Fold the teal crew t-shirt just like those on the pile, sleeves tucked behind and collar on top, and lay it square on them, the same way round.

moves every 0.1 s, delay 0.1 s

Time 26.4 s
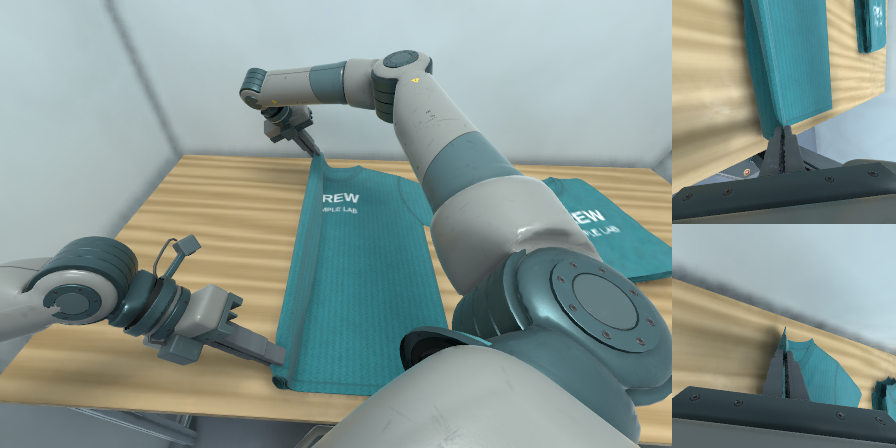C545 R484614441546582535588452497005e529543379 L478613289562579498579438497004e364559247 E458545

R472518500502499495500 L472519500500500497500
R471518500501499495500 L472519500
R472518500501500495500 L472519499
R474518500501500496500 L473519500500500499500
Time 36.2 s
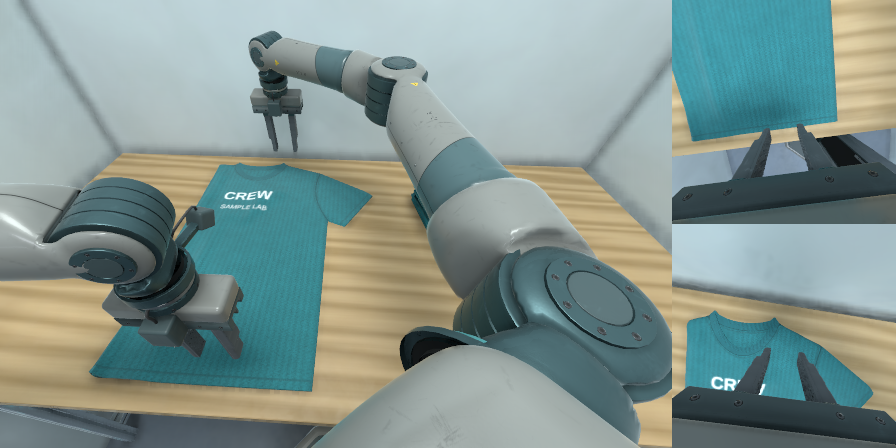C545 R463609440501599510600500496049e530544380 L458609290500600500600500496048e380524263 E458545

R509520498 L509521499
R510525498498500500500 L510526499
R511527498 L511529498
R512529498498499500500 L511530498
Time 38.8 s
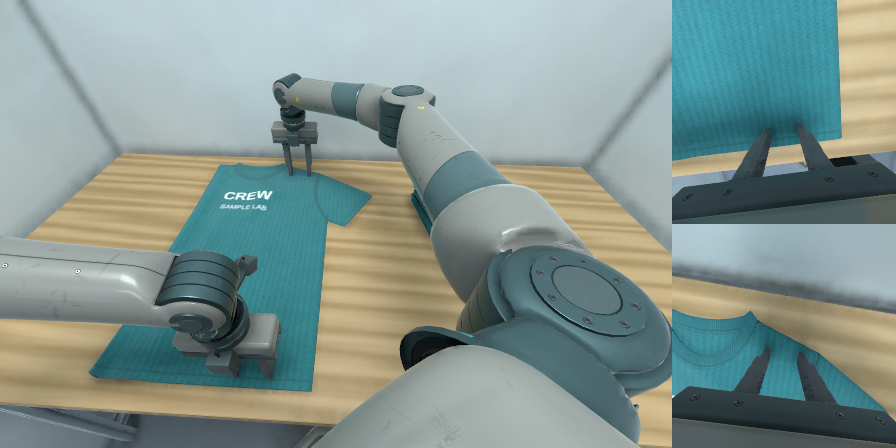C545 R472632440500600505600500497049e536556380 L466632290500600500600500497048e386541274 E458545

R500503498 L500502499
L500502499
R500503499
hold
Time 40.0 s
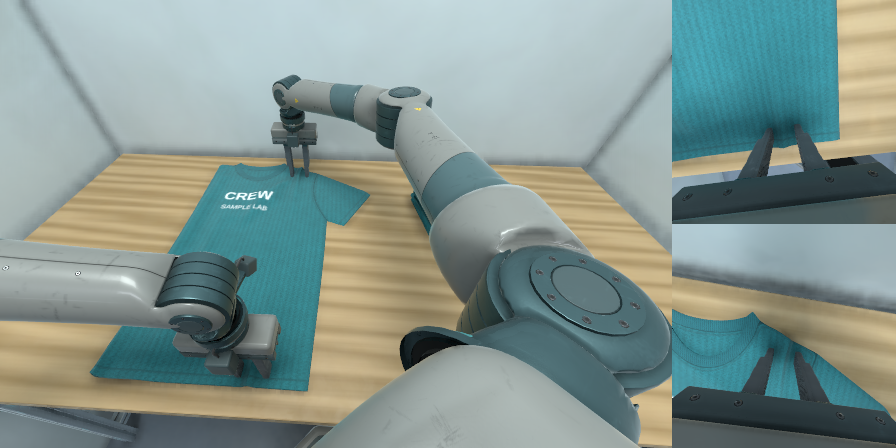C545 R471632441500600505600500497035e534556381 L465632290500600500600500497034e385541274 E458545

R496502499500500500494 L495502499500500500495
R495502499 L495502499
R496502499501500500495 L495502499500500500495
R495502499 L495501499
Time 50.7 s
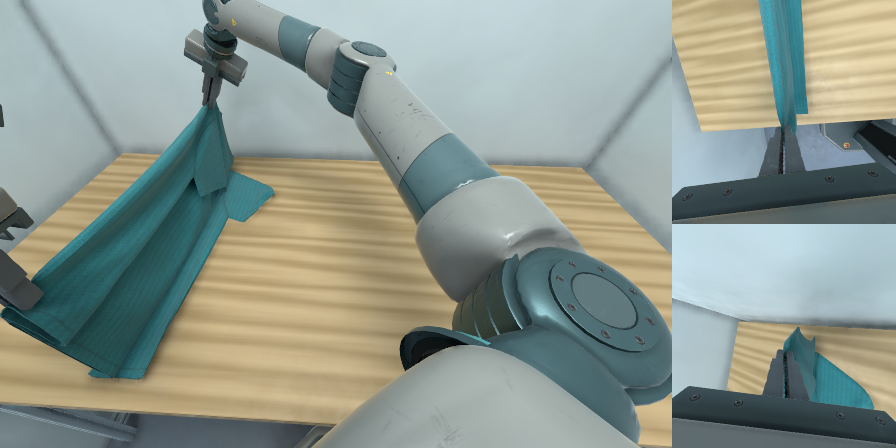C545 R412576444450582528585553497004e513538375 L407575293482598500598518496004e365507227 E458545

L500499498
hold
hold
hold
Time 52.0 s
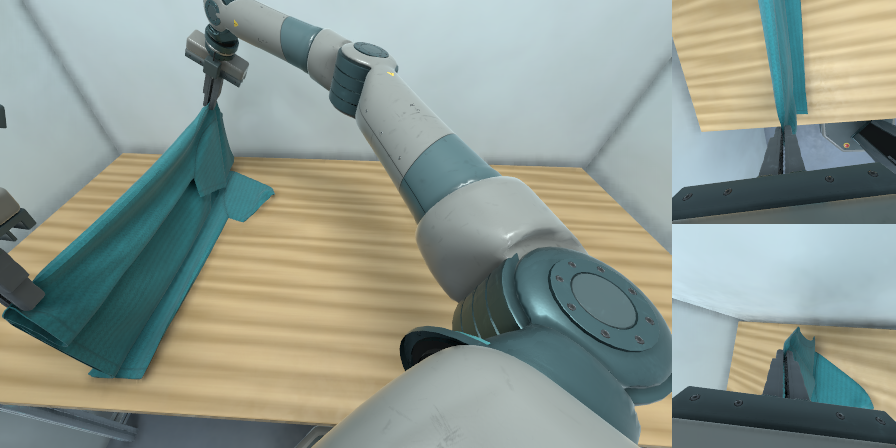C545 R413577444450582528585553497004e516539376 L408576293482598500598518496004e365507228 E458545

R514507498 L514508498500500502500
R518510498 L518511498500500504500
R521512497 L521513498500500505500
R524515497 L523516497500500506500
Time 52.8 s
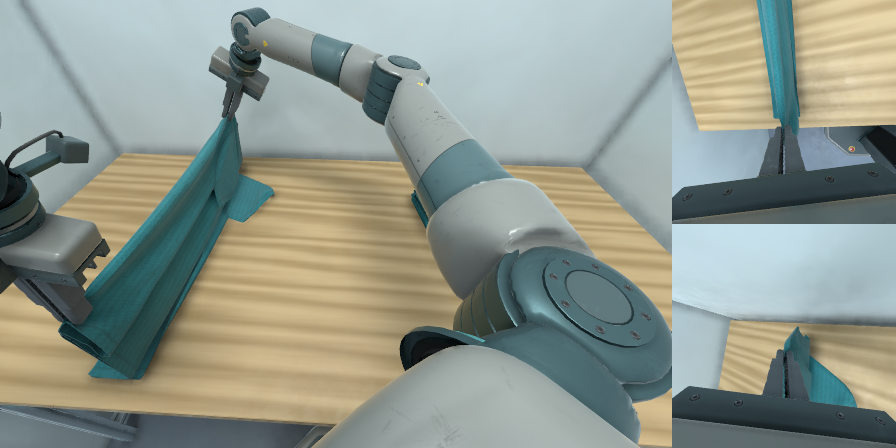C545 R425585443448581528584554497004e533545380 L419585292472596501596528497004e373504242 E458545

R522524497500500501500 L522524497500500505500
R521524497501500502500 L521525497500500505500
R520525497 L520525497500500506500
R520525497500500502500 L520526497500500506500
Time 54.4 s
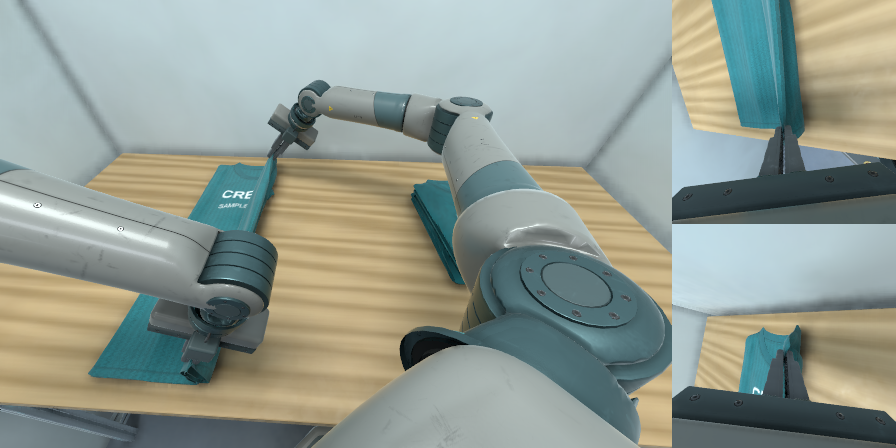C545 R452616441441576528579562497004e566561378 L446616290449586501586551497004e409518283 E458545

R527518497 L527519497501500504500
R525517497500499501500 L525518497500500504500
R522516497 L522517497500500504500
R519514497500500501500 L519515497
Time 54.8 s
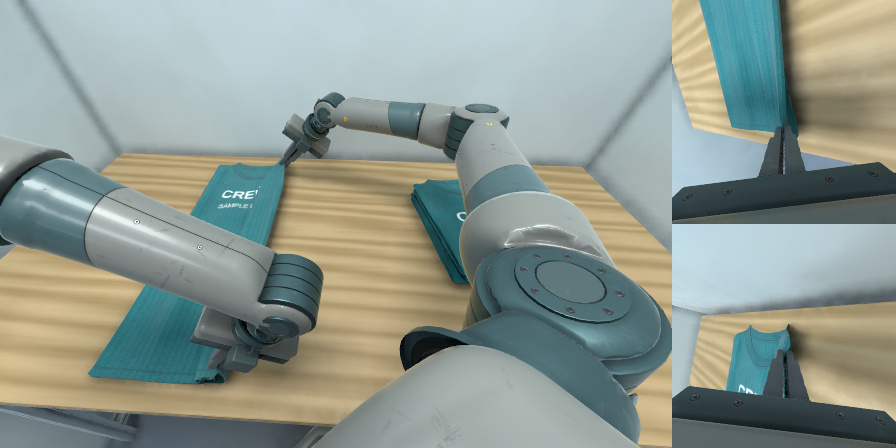C545 R460623441440575528578563497004e573563376 L454622290444583501583556497004e420524290 E458545

R516512497 L516513497500500503500
R513510498501500501500 L513511498
R510508498 L511509498e513516507
R508506498 L508507498501500501500e505519506
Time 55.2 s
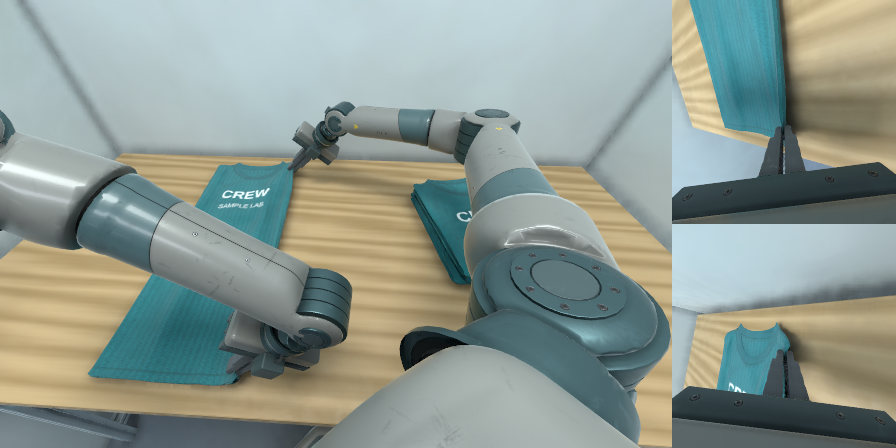C545 R465627441440575528577564497004e577565375 L459627289442581501581558497004e427528294 E458545

R506504498 L506505498e500520504
Le499515503
hold
hold
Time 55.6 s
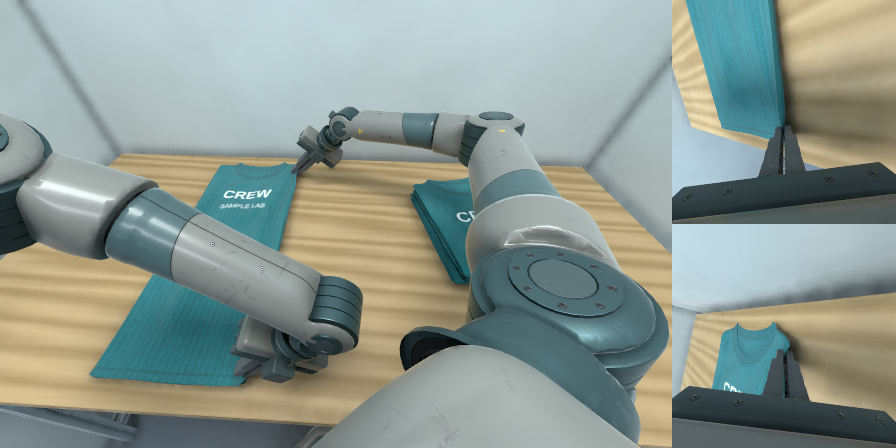C545 R467629440439574528577564498004e578565374 L461629289441581502581559498004e428533295 E458545

hold
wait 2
R500498499 L500499499
hold
R500498499500500500508 L500499499500500500508
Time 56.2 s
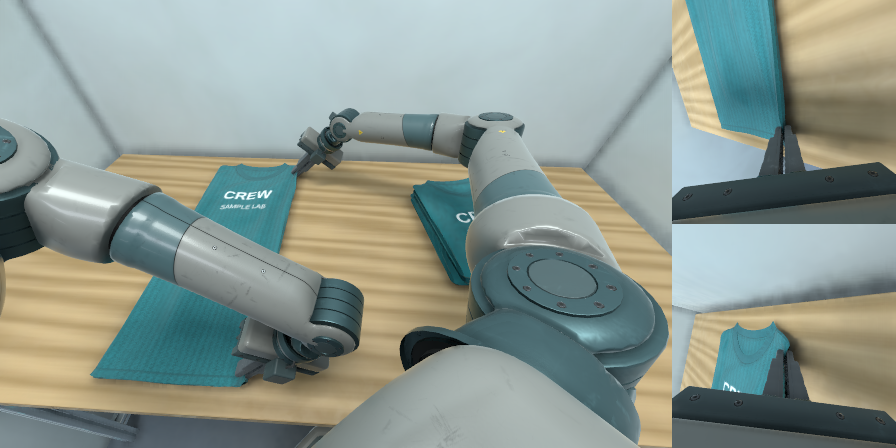C545 R467630440439574528577564497004e578566374 L461629289441581502581559497004e428534295 E458545

R501497499
R501497499500500500508 L501498499500500500508
R502496498 L502497499500500499500
R504497498500500500503 L504496499500500498503
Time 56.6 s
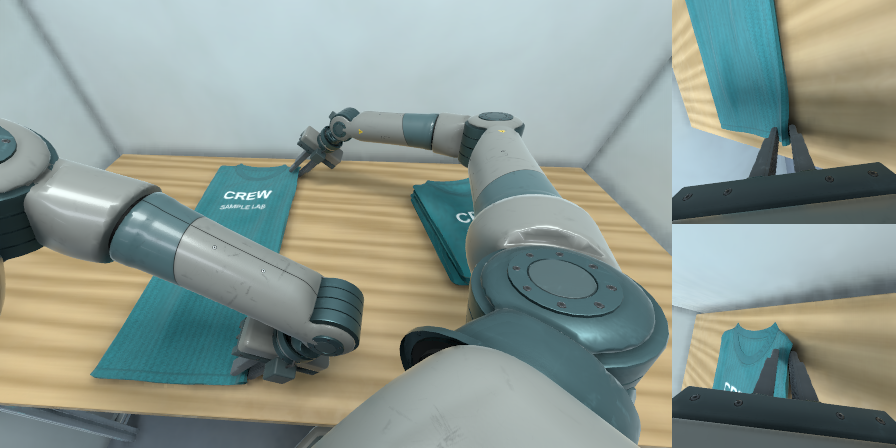C545 R467629441439574528577564497020e578565374 L462629289441581502581559497020e428534295 E458545

R505496497 L505496498500500497500
R505496497 L505496498500500497500
R504495497 L505496498
R504494498 L505496498500500498500
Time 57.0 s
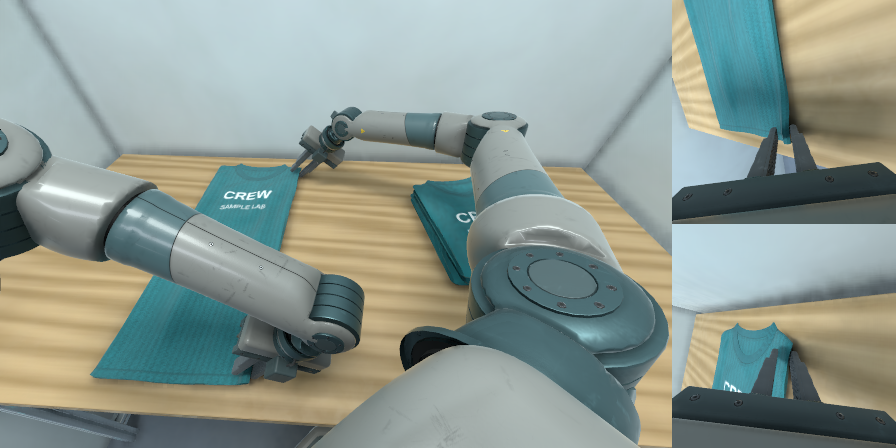C545 R469629440439574528577564497023e580565374 L463628289444583502582556497023e426533294 E458545

R506493497500500499500 L506495498500500497500
R508491497 L508493498500500496500
R509489496500500498500 L510490499500500495500
R509487495500500497503 L510488499500500494503
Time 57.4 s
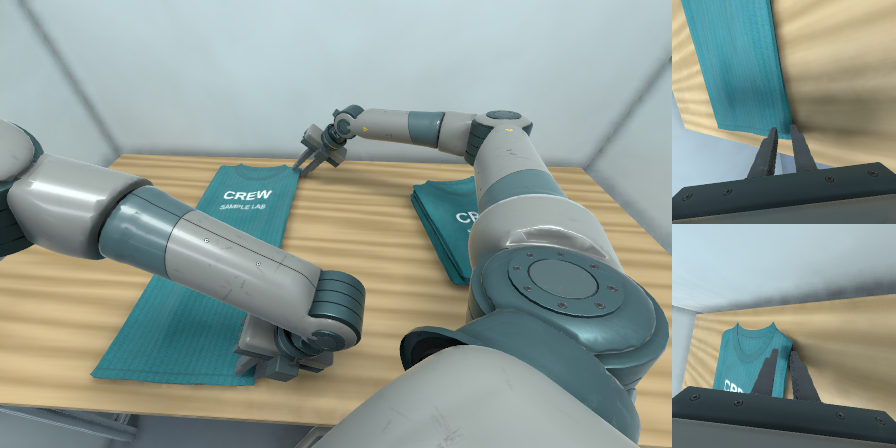C545 R471627440440575528577563497023e582564373 L465626289446584501584554497023e425532294 E458545

R509485494500500495500 L508486499500500492500
R508482492499501493503 L505483500500501490503
R507479490498501491500 L501480502499502488500
R505477488497502489506 L497478506499504486505
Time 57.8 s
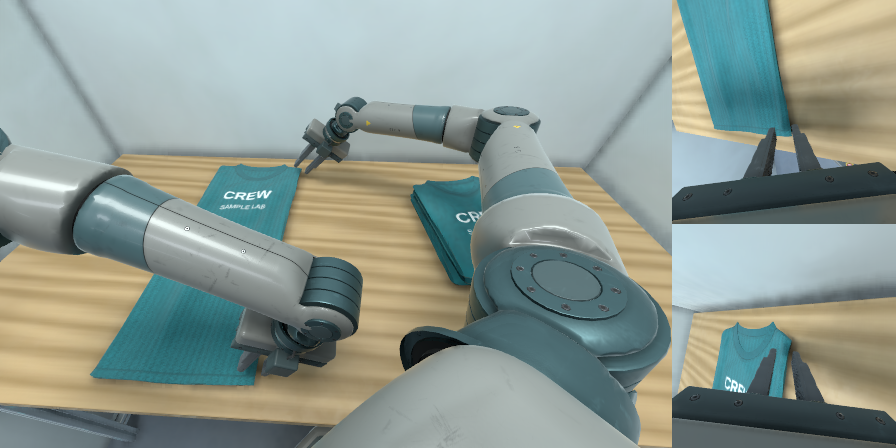C545 R474623438444578528581559497029e582561373 L468622289454589502589546497029e419530291 E458545

R504476486496503487500 L494476510499505485500
R503476485495504485504 L492477513499506484505
R502477484494505485500 L490478515499508485500
R501480483493507486504 L488482518498509487503
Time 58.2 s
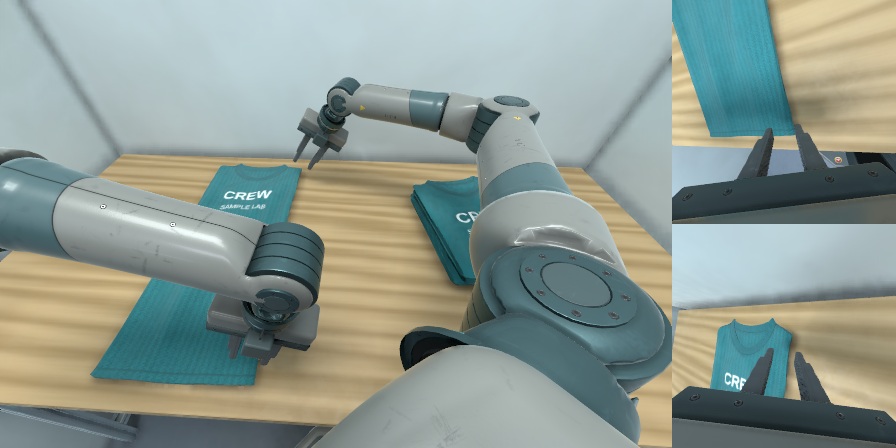C545 R475615434457586526588547492039e578556375 L466615293470595502595531491039e403528283 E458545

R501484481494508488500 L486485519498510489500
R500487479494510490503 L482488522498511491504
R499489477494512491500 L477490525499513492500
R497490475494515491503 L470491528499515492503
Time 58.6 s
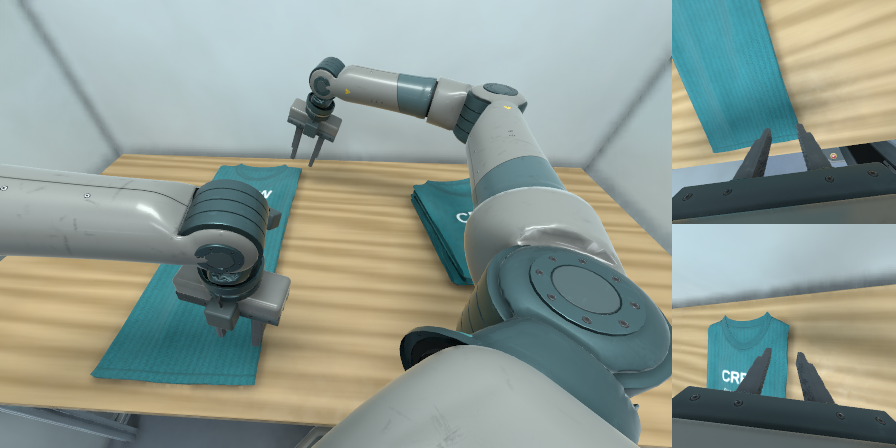C545 R476611429471593523592534480046e572553377 L461610299482598502596518480046e391529276 E458545

R496490473494517492500 L463491532498518493500
R495491470494519492503 L458492535498520493503
R495491469494520493500 L455492537498521494500
R495493467494521494503 L453493539498522495500
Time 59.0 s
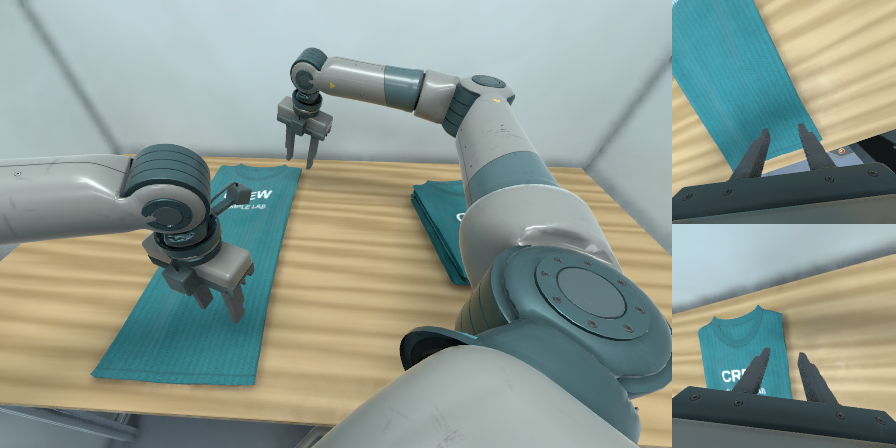C545 R474608420483596521589524461052e565550379 L450608310491600502592509461052e381533267 E458545

R495493467493522495500e477492504 L452493540498523495500
R494494465493523496500e480493503 L453494540498524496504
R494494465493524496500e478493503 L454495540498524497500
R493495464494523497503e481494502 L457496540499524498500
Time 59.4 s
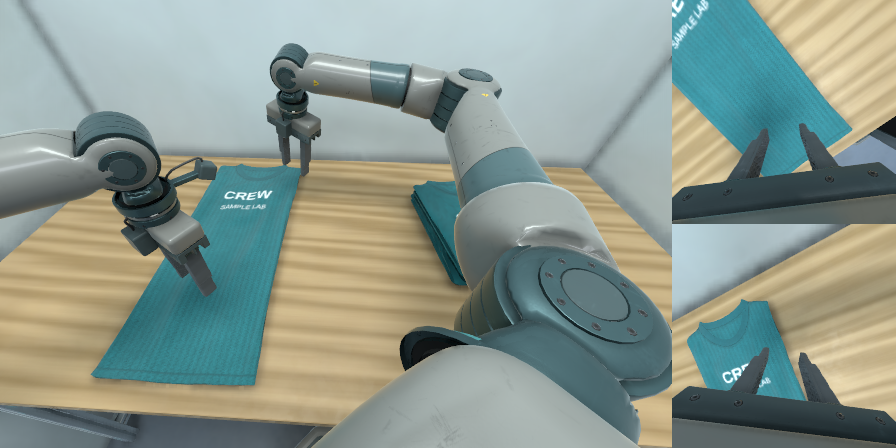C545 R473606410493598516578516439055e560548380 L435606323498600501579502439056e376537263 E458545

R493496465494523498500e483497502 L462497539499524499500
R493497466495522499500 L468498537500523499500
R493497466495521499500 L473498536500522500500
R493499466495520499500 L477499534500521500503
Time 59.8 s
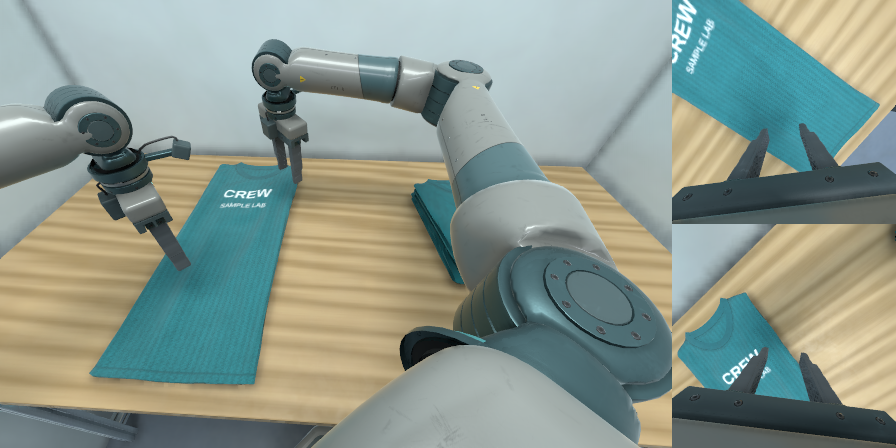C545 R471605399499599511560510421058e555546380 L423604336500600499561499421056e377539265 E458545

R492500466495520499500 L479500534501521501500
R491501465496520500500 L481501534501520501500
R491501465496520500500 L482502533501520501500
R491502465496520501500 L484502532501520500500
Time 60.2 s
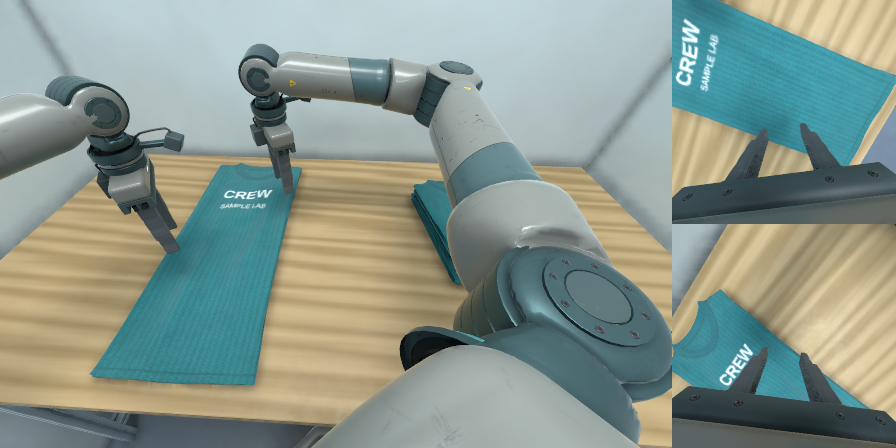C545 R468605389501600507541505409058e552546380 L416605347500600499541499409059e382541270 E458545

R490502465496520501500 L485502532501520500500
R490503465497520501500 L486503531501520501500
R490503466497519501500 L488504530501519501500e527503522
R491504469498517501500 L491504527501517501500
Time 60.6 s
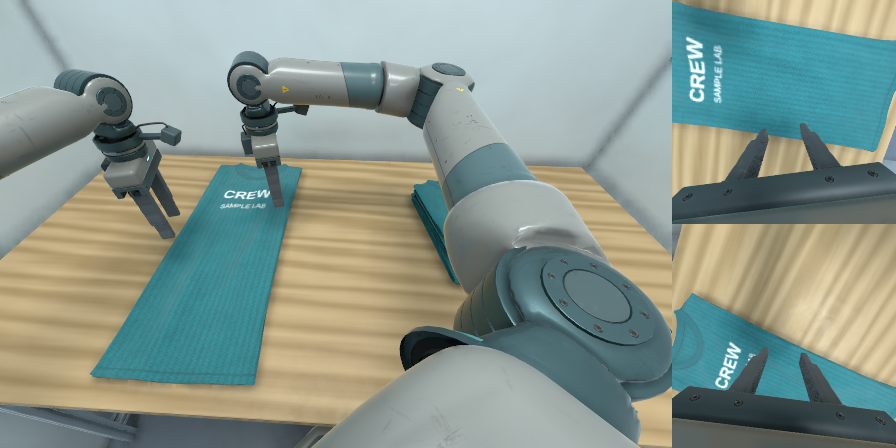C545 R465606378501600502520502402058e548547380 L411606357500600499520499402059e390543277 E458545

R491503472498515501500 L493503524501515500500
R492503476499512501500 L495503520501513500500
R493502480499510501500 L496503516501511500500
R495502484499508500500 L497502512501508501500
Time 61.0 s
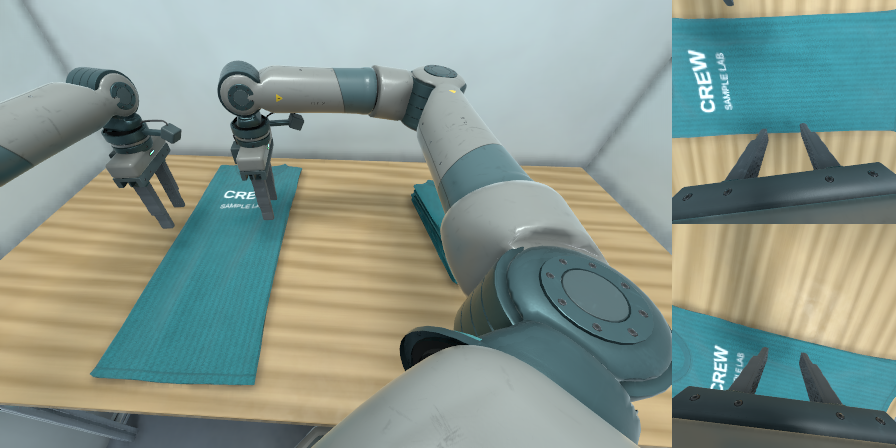C545 R462608370501600501503500400058e546548381 L408607365500600499504499400059e397543282 E458545

R496501488500506500500 L498501508501506501500
R497501491500504500500 L500500505
hold
hold
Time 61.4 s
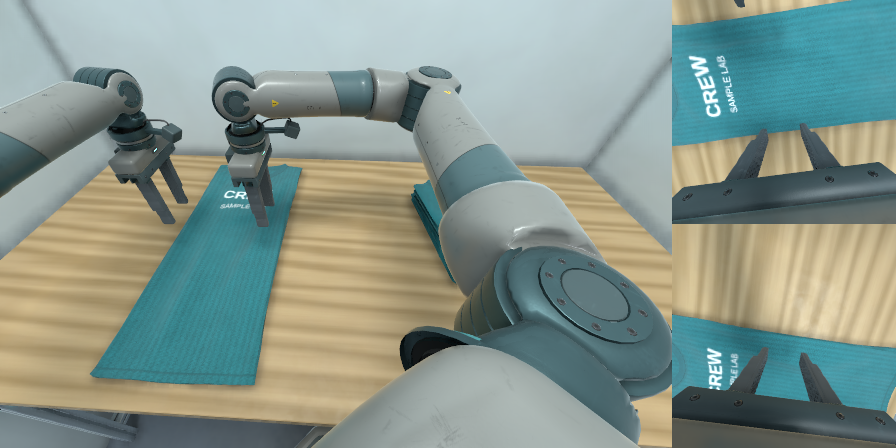C545 R461608366500600500496500400058e544548381 L408608369500600500497500400059e400544284 E458545

hold
L500499498500500500500
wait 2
R500502499 L500503498
R500506499 L500507498
R499513499e497506500 L500514498
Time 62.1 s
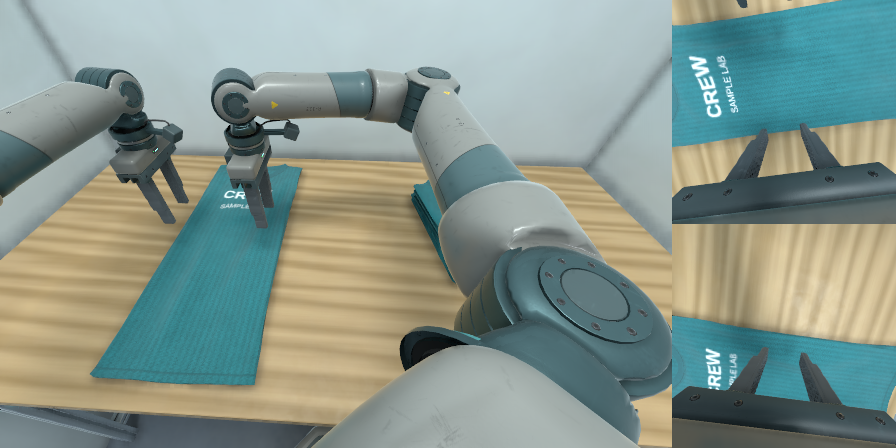C545 R461609366500600500496500400058e544549381 L408609369499600500497500400059e400544284 E458545

R498519499e496507500 L500519498
R496524500 L501524498
R496526500 L501526498
R496527500 L501527498
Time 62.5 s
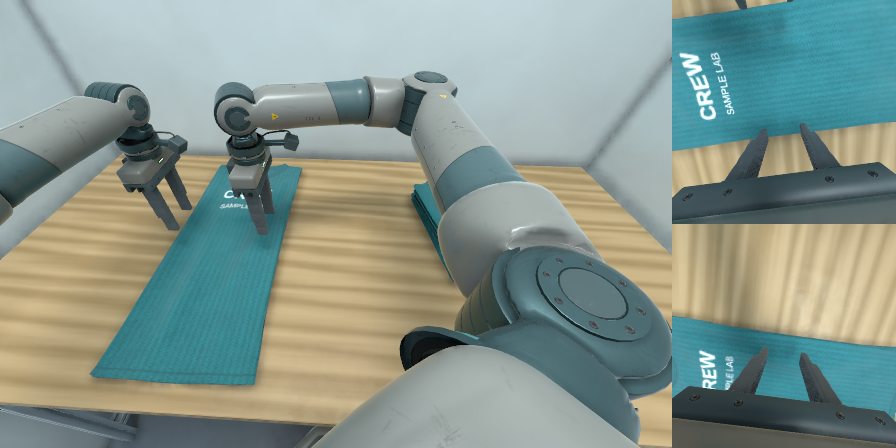C545 R460616366501600500496500400058e543551381 L408616369499600499497499400059e399549284 E458545

R497527499 L500527498
R497527499 L500526499
R497526499 L501526498500501500500
R497521499 L501521498e505511502
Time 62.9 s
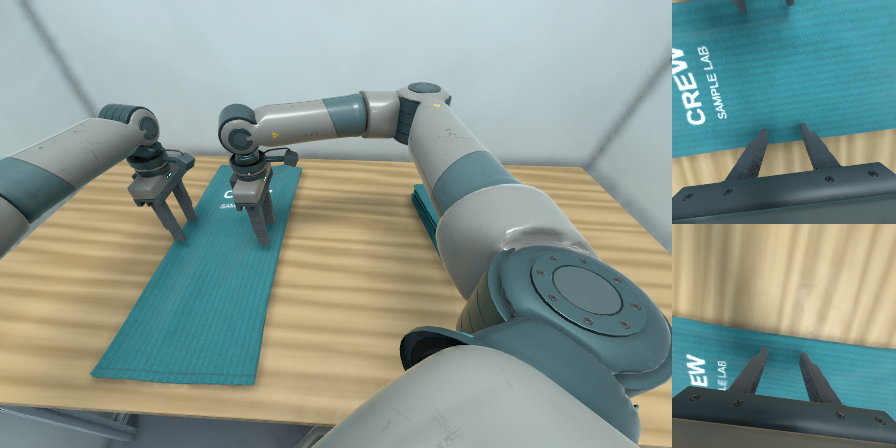C545 R459625366501600500496500400058e542556381 L408625369500600499497499400059e400554284 E458545

R498515500 L501516498
R499508499
hold
hold
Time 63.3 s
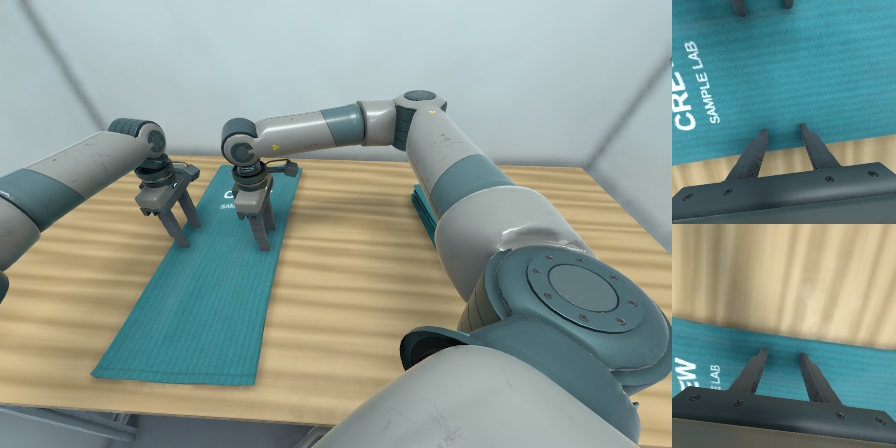C545 R459630366500600500496500400058e542558380 L408630369499600499496499400059e400556284 E458545

R500500499
hold
R500499499
hold
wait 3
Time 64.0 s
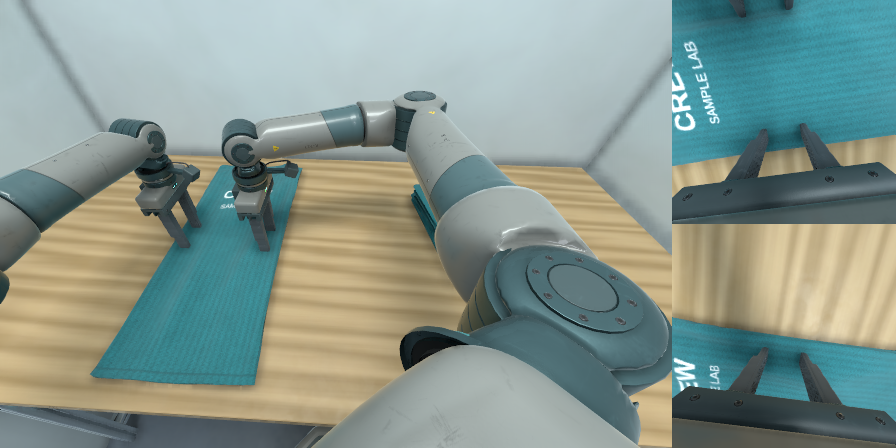C545 R459630366500600500496500400058e542558380 L408630369499600499496499400059e400556284 E458545

hold
R500500499
R500501499 L500501498
R500503499 L500502498
R500503499 L500504498
R500504499 L500504498
R500504499 L500504498
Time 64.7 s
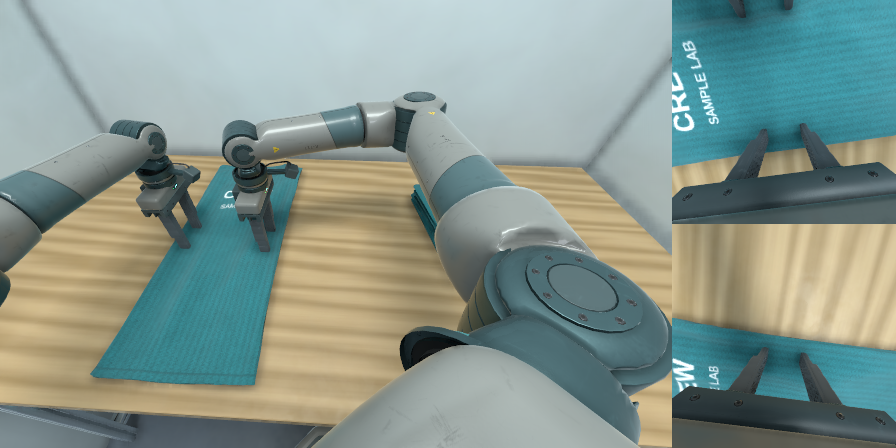C545 R459631367500600500496500400058e542559380 L408631369499600499496499400059e400557284 E458545

R500504498 L501504498
R500504498 L500504498
hold
hold
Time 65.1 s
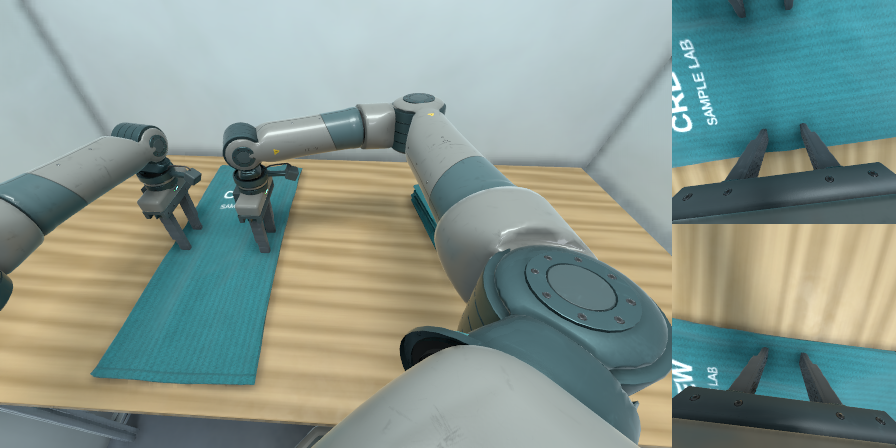C545 R458632367500600500496500400058e542559381 L408632369499600500496500400059e400557284 E458545

R500502499
hold
hold
R500502499500501500495 L500502498500500500493
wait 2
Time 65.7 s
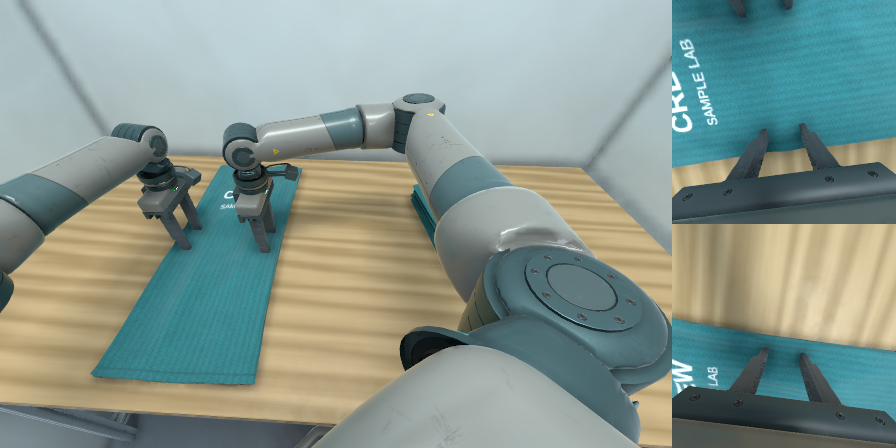C545 R458632367500600500496500400053e542559381 L408632369499600500496500400052e400557284 E458545

hold
R501503498500500500493 L500503498500500500494
hold
R501502498 L500502498
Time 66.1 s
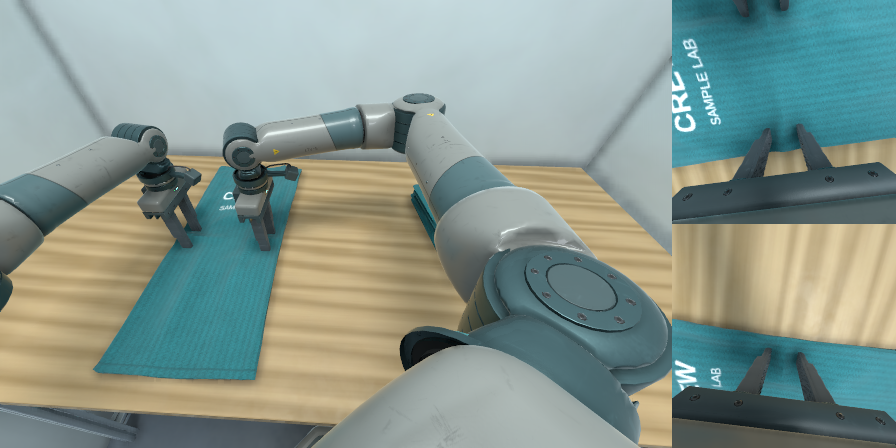C545 R458632367500600500495500400047e542559381 L408632369499600500496500400047e400557284 E458545

hold
R501502499500500499494 L500502498499500500493
L500503498
R500503499
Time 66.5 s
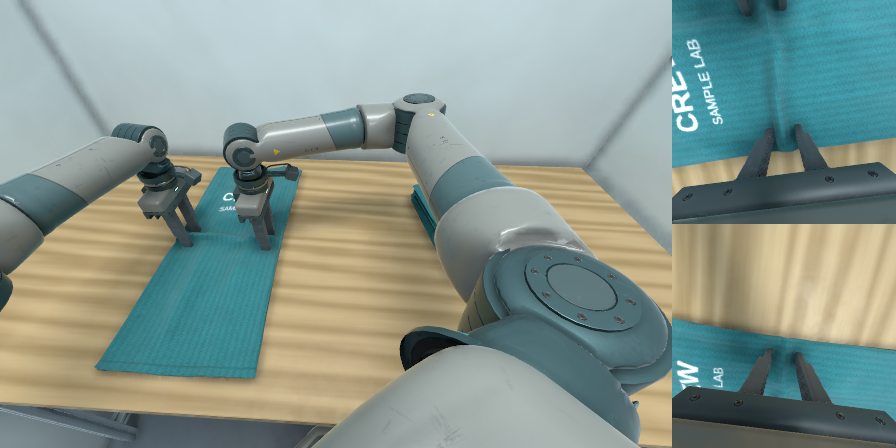C545 R458632367500600500495500400041e542559381 L408632369499600500496500400040e400557285 E458545

hold
R500503498500500500493 L500502498500500500494
hold
R501502498 L500503498
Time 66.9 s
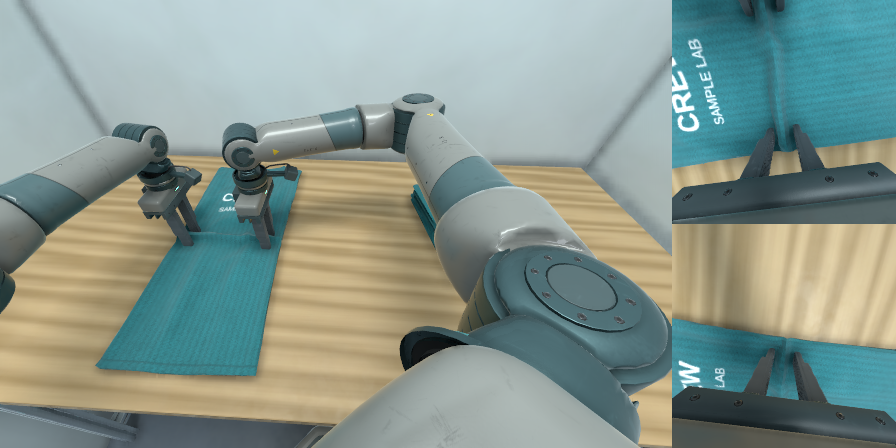C545 R458632367500600500495500400034e542559381 L408632369499600500496500400035e400557285 E458545

hold
R501503499500500500494 L500503498500500500493
hold
L500502498
R500502499
